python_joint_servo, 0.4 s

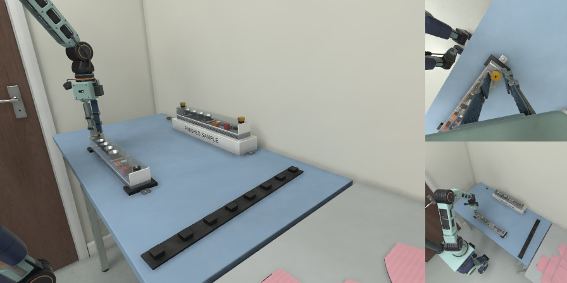R joints -37 30 -12 116 10 35 -124, 414 196 81, 0 0 -100, 61 80 0, 32. Torso joints 409. Base. Camera 201 -825 355, 56 75 -34, 79 -61 -4
arm.servo_j([-0.651, 0.520, -0.211, 2.032, 0.181, 0.606, -2.173])
arm.gripper.move(0.032)
torso.move(0.409)
base.move(0.000, 0.000, 0.000)

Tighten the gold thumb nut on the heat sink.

arm.servo_j([-0.595, 0.514, -0.146, 2.034, 0.124, 0.601, -2.358])
arm.gripper.move(0.014)
